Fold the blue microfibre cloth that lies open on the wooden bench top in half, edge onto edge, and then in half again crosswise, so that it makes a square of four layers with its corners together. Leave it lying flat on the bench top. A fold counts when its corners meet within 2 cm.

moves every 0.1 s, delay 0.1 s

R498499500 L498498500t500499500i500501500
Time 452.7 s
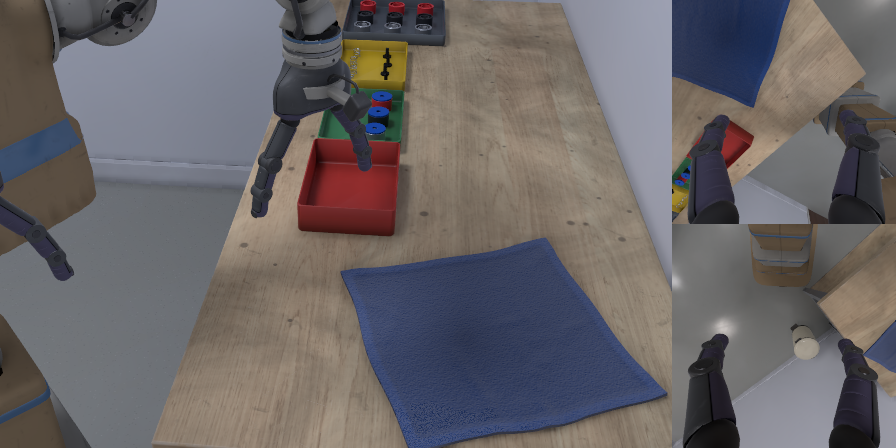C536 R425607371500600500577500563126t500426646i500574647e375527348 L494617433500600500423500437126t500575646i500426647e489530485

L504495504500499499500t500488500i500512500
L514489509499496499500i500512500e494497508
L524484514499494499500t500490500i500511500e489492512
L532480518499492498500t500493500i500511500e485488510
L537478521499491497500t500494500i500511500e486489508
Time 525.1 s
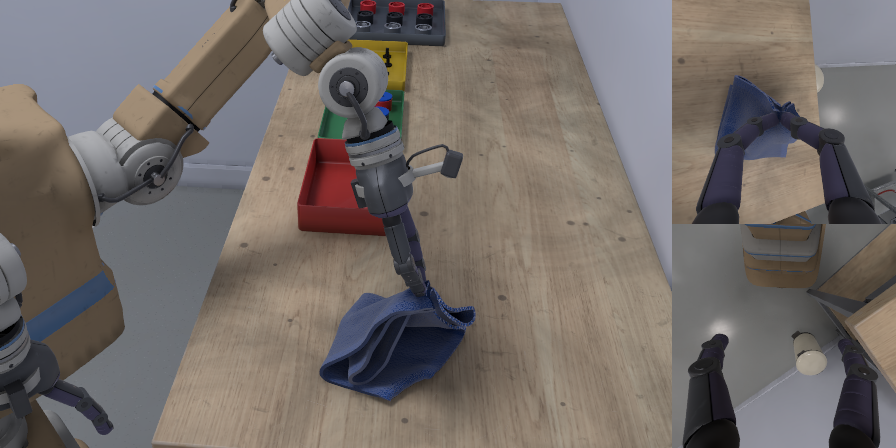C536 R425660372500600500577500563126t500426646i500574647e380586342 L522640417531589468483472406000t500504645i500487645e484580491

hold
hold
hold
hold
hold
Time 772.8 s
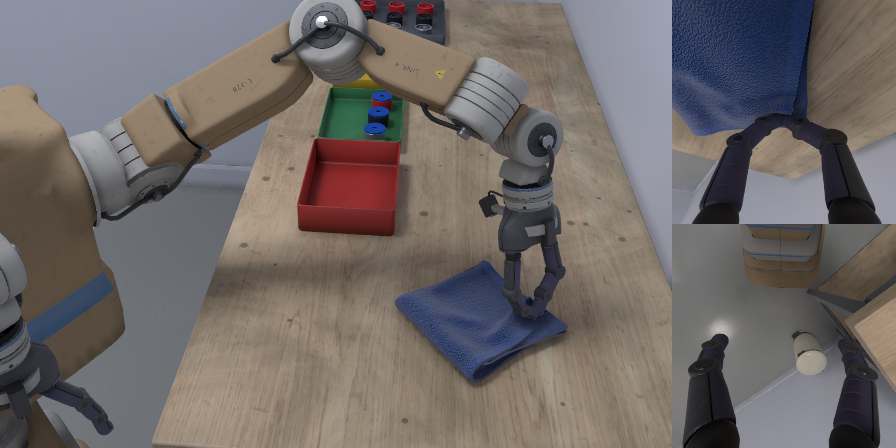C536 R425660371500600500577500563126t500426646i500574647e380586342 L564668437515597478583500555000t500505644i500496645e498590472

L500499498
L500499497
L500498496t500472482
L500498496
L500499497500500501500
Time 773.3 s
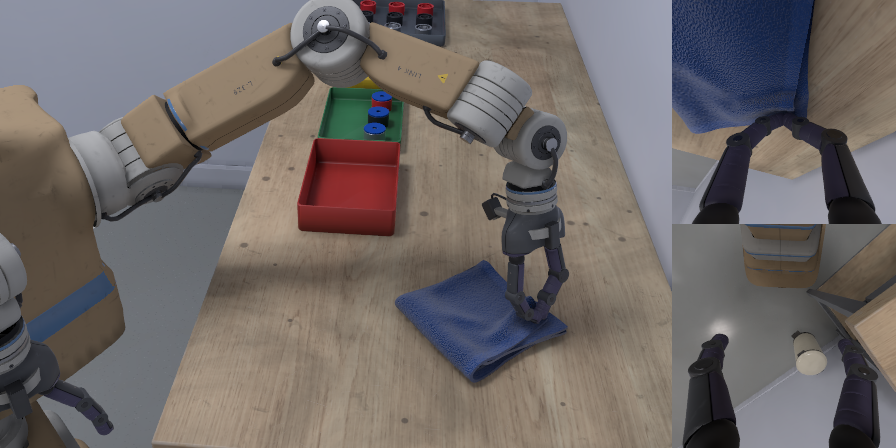C536 R425660371500600500577500563126t500426646i500574647e380586342 L564668435515597478583500555000t500505644i500495645e498590470

L500499497
L500499498i500541467
L499498499
hold
hold
L498498500
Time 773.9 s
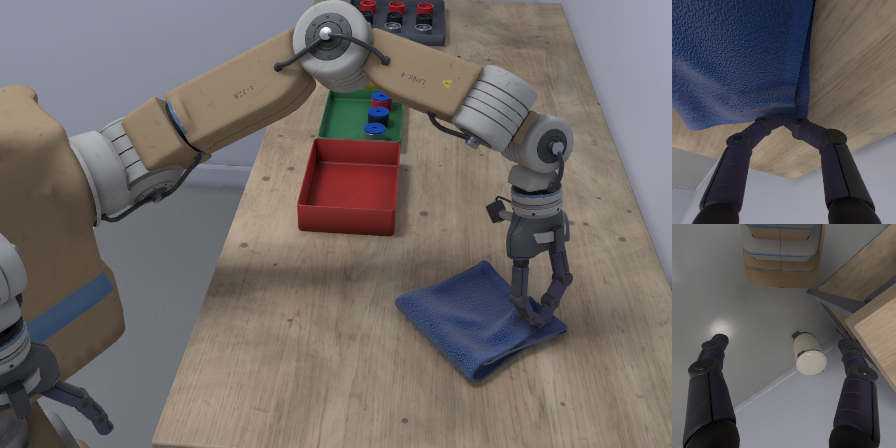C536 R425660372500600500577500563126t500426646i500574647e380586342 L565668434514597478583500555000t500505644i500495646e499591468

hold
L498496500
L498495501500500499500
L498494502
L498494502
L497495503
L497497503
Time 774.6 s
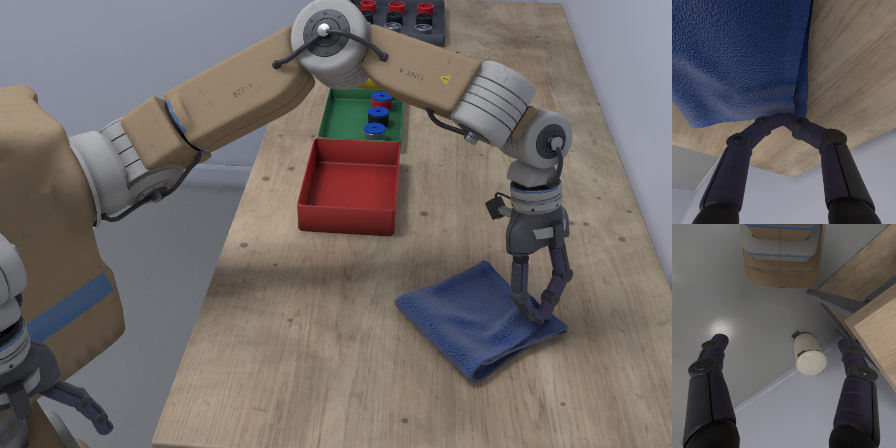C536 R425660372500600500577500563126t500426646i500574647e380586342 L565666434514597478583500555000t500505644i500495646e498590468

L496498504
L496498504
L496498504
L496499503t500475484i500538471
Lt500480488i500532479
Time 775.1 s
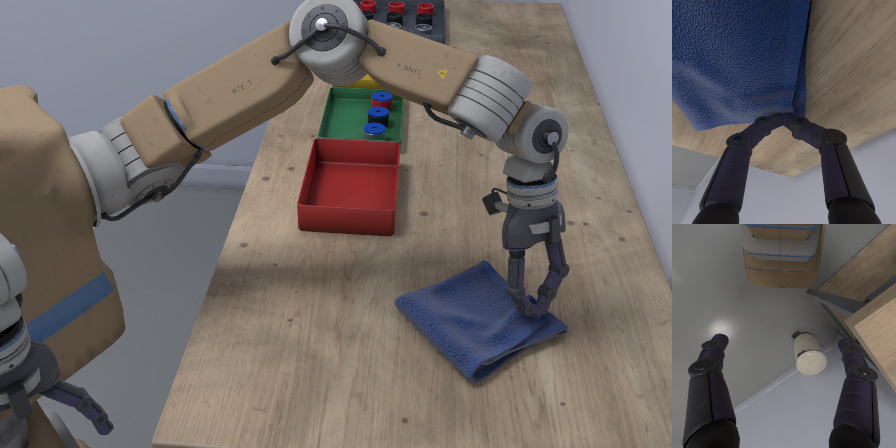C536 R425660372500600500577500563126t500426646i500574647e380586342 L564666436514597478583500555000t500505644i500495646e498589470

Lt500472481i500541467
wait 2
L499498499
L501498497
L502498495
L502498494
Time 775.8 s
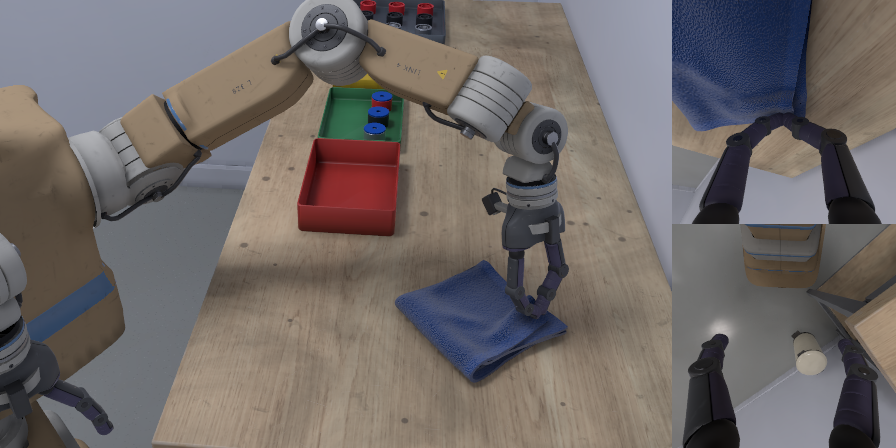C536 R425660372500600500577500563126t500426646i500574647e380586342 L564666436514597478583500555000t500505644i500495646e498590470

L502496494
L502494495
L502494495
L502495496
L503494496
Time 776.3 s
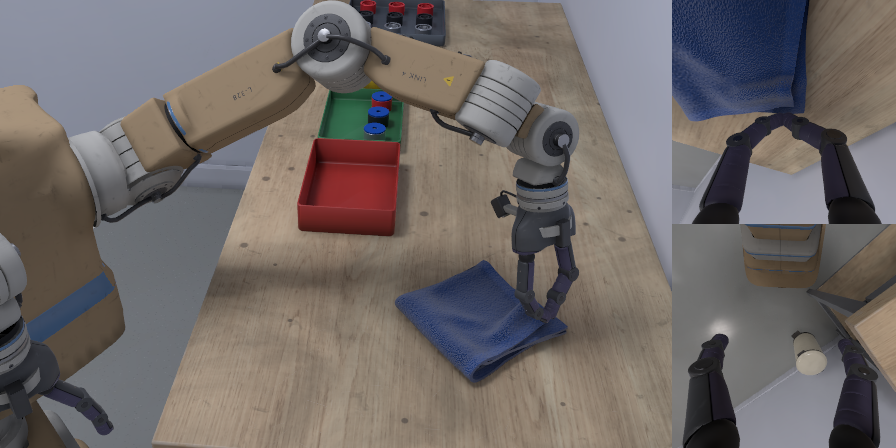C536 R425660371500600500577500563126t500426646i500574647e380586342 L567665433514597479583500555000t500505644i500495646e499590465

L503495495t500473481
L503495495t500478486i500535475
L503495496t500484490i500527483
L504495497t500491494i500518490
L504496497t500497498i500508496
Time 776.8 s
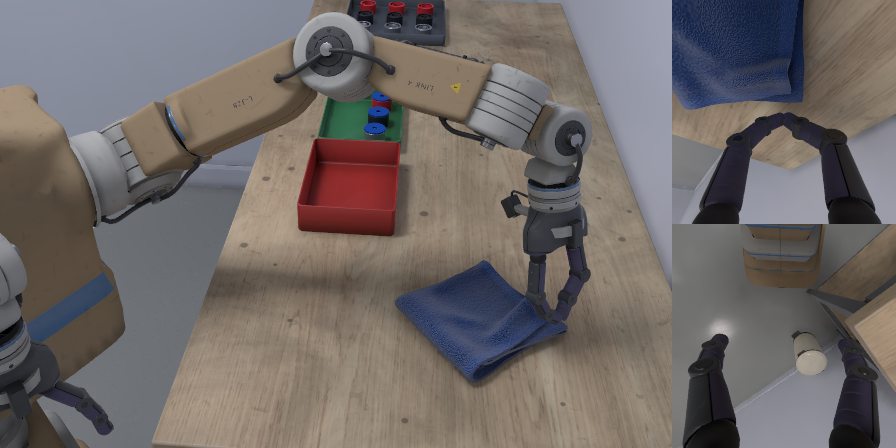C536 R425660371500600500577500563126t500426646i500574647e380586342 L569663430514597479583500555000t500505644i500495646e500592460

L505496497t500502500i500500499
L505497497
L505497497
L504497497i500501500
Lt500503501i500498502
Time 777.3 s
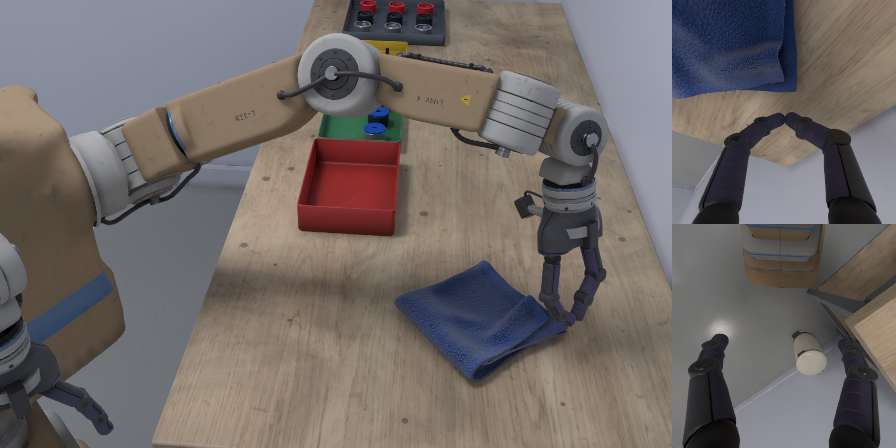C536 R425660371500600500577500563126t500426646i500574647e380586342 L573662428514597479583500555000t500509645i500494645e501595455

L499498500t500502501
Li500499501
Lt500499500i500501500
Li500502500
Lt500498501
L497498500t500494497i500513494
L496498500t500482490i500529481
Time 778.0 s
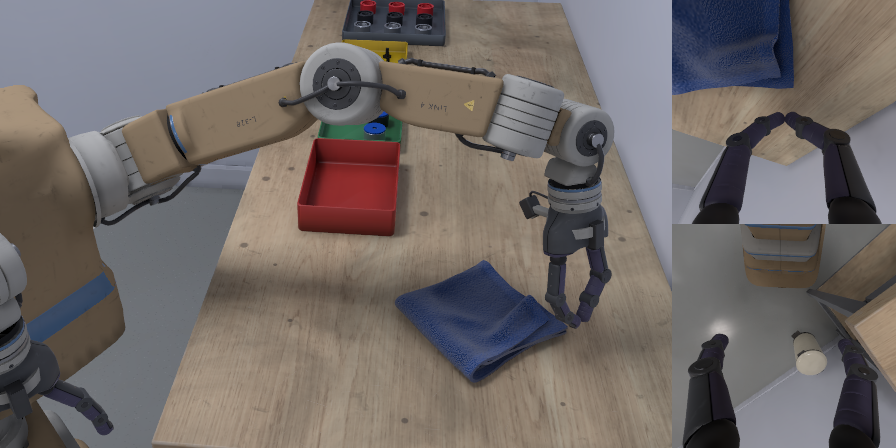C536 R425660371500600500577500563126t500426646i500574647e380586342 L574662428514597478583500555000t500509646i500494647e502596454

Lt500473481i500541467
Lt500478486i500534475
Lt500485491i500526483
Lt500492495i500517490
L495497503t500498498i500507496
L490496507t500503500i500499500
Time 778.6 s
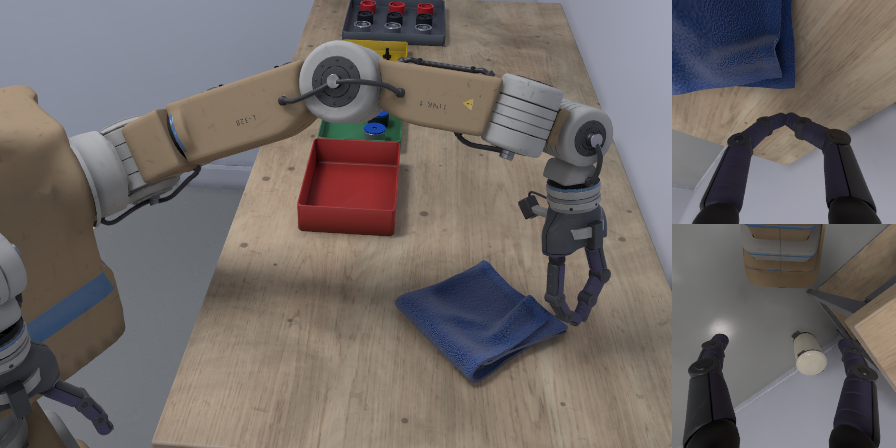C536 R425660371500600500577500563126t500426646i500574647e380586342 L574662428514597478583500555000t500508644i500497645e501596454

L485495511
L482495513
L482496514t500495498i500508496
L483498515500501500500t500484491i500524484
L483499515t500475483i500535470
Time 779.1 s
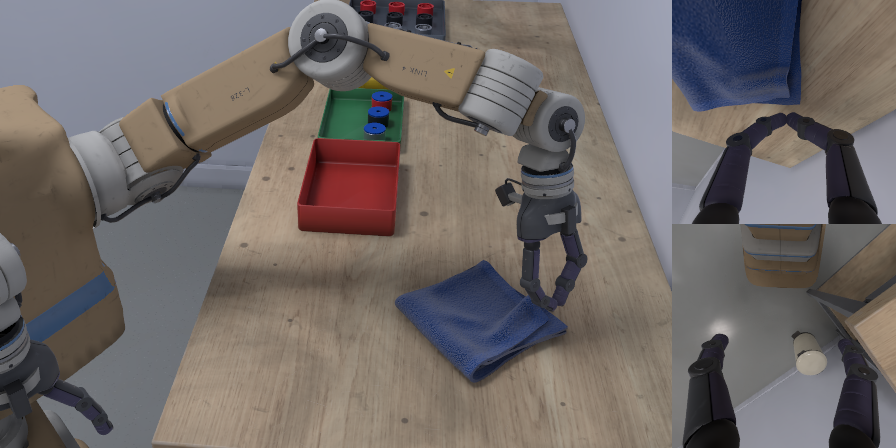C536 R425660372500600500577500563126t500426646i500574647e380586342 L567661434515596478584500555000t500510643i500497645e498589464

L483500516t500480488i500529478
L485501514t500487492i500520486
L488503511t500494496i500512493
L491502507t500501500i500503499e501505509
L495500503t500505501i500496502
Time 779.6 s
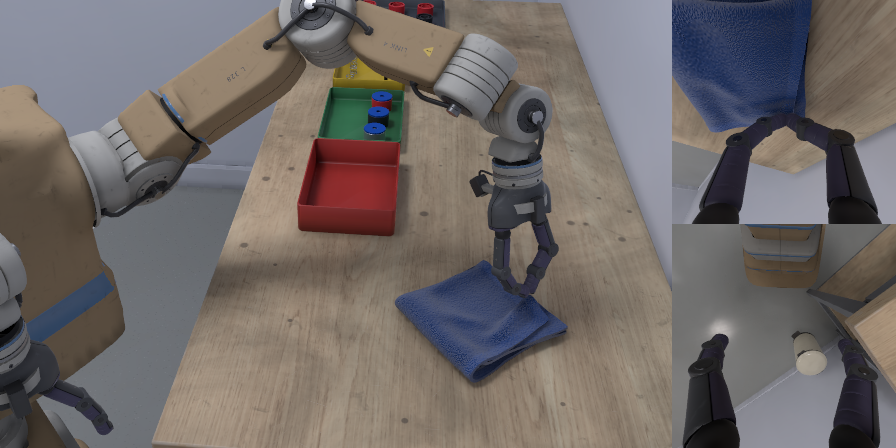C536 R425660372500600500577500563126t500426646i500574647e380586342 L560662441515596478584500554000t500509642i500498643e495586476

Lt500504501i500495502
hold
Lt500489496i500515492
Lt500477488i500532478
Lt500473484i500536471
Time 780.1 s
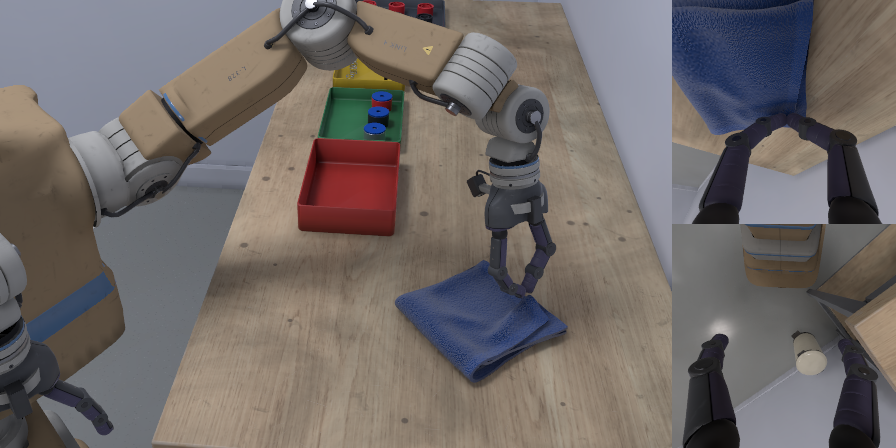C536 R425660371500600500577500563126t500426646i500574647e380586342 L559662441514596478584500554000t500509642i500498643e495587477

L499498501t500481489i500528479
Lt500488493i500520486
L499498500t500494497i500512493
Lt500501500i500503499
Lt500506502i500495503
hold
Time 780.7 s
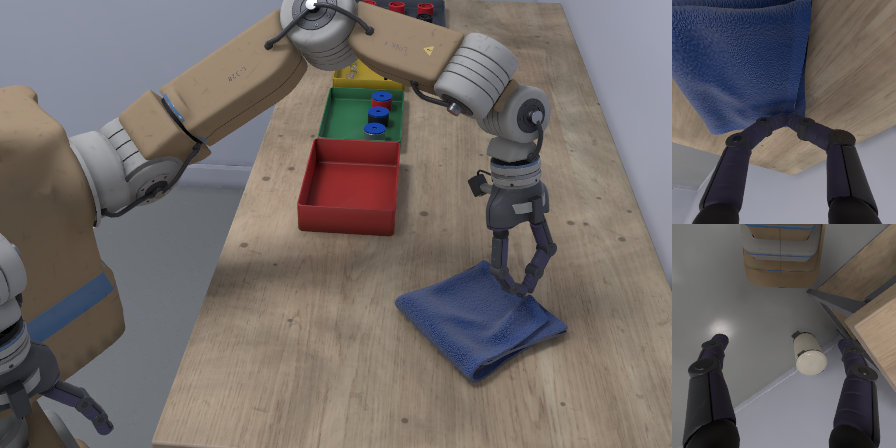C536 R425660371500600500577500563126t500426646i500574647e380586342 L560662441514597478584500554000t500510642i500497644e495587477

Lt500503501
Lt500488494i500517489
Lt500475486i500533475
Lt500474484i500534471
L498499500t500482490i500525482
